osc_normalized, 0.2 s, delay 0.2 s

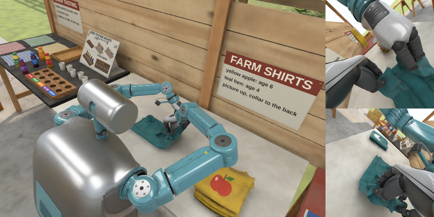R 511 -15 112, -1 -8 -100, 12 99 -8, 2, tips 15 40 123, 21 57 125, 4 57 124. L 613 -11 107, 1 -10 -99, -12 99 -10, 3, tips 16 -40 122, 20 -59 124, 5 -58 124. Base. Camera -164 -530 906, 61 52 -60, 67 -74 4

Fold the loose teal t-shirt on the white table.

[-0.004, 0.078, 0.081, -0.018, 0.002, 0.000, 1.00, 0.000, 0.000, 0.000, 0.000, 0.000, 0.000, 0.000, 0.000, 0.000, -0.003, 0.079, 0.076, -0.021, -0.003, 0.001, 1.00, 0.000, 0.000, 0.000, 0.000, 0.000, 0.000, 0.000, 0.000, 0.000, 0.000, 0.000, 0.000]
